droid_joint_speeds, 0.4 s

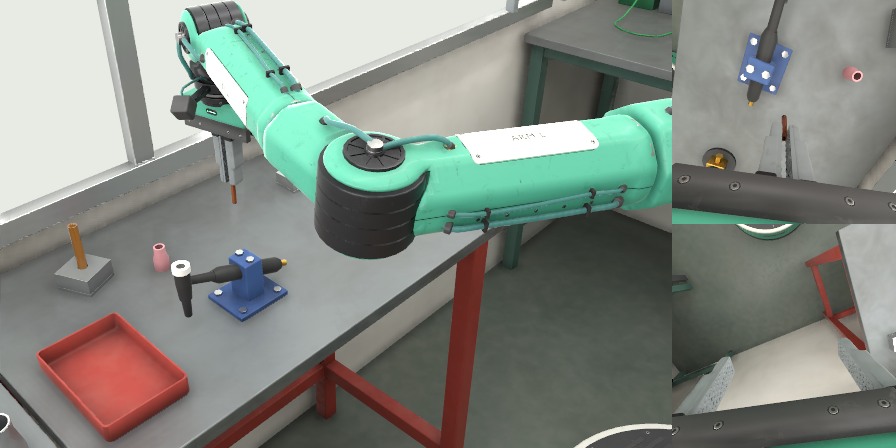R joints 113 16 -91 84 -69 97 -110, 578 2 310, 0 0 -100, 0 100 0, 110. L joints 101 79 -92 84 92 -98 -60, 537 625 177, 0 -1 -100, 91 41 0, 5. Torso joints 576. Camera -323 984 698, 71 -44 -55, -54 -84 -2

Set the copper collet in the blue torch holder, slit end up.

[0.00, 0.00, 0.00, 0.00, 0.00, 0.00, 0.00, 0.00, -0.01, 0.34, 0.13, -0.22, -0.12, -0.11, -0.57, 1.00, 0.000]
